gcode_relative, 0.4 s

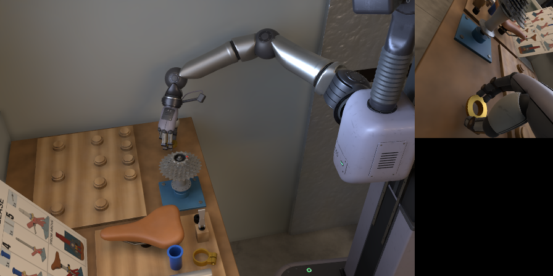R 553 -281 32, 0 0 -100, 41 91 0, 33, tips 13 17 105, 20 62 105, 5 63 105, -8 34 51. Base. Camera 563 873 1044, -8 -75 -65, -99 11 -1

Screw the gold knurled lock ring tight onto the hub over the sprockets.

G91 G1 X-0.3 Y0.1 Z5.1 A0.0 B0.0 C0.0 S18.1
M100 (ring) 0.0 1.0 -1.1
